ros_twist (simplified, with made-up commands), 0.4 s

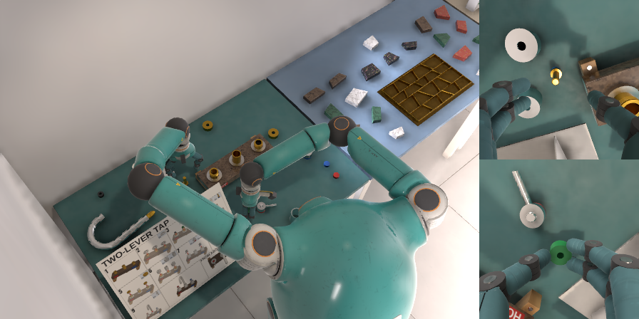R 304 175 64, 0 0 -100, -93 36 0, 16, tips 0 -18 145, 12 16 146, -12 15 146. L 484 359 112, 0 0 -100, 0 -100 0, 63, tips 0 40 145, 12 -39 147, -12 -40 147. Base. Camera -384 401 1545, 51 -14 -85, -25 -97 1

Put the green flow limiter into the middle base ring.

right_twist: {linear: {x: 0.202, y: -0.030, z: 0.176}, angular: {x: -0.02, y: -0.01, z: 0.00}}
right_gripper: {position: 0.001}
right_thumb: {thumb_x: 0.000, thumb_y: 0.000, thumb_z: 0.000}
right_index: {index_x: 0.000, index_y: 0.000, index_z: 0.000}
right_middle: {middle_x: 0.000, middle_y: 0.000, middle_z: 0.000}
left_twist: {linear: {x: 0.000, y: 0.000, z: 0.000}, angular: {x: 0.00, y: 0.00, z: 0.00}}
left_gripper: {position: 0.064}
left_thumb: {thumb_x: 0.000, thumb_y: 0.000, thumb_z: 0.000}
left_index: {index_x: 0.000, index_y: 0.000, index_z: 0.000}
left_middle: {middle_x: 0.000, middle_y: 0.000, middle_z: 0.000}
cmd_vel: {linear: {x: 0.000, y: 0.000}, angular: {z: 0.000}}
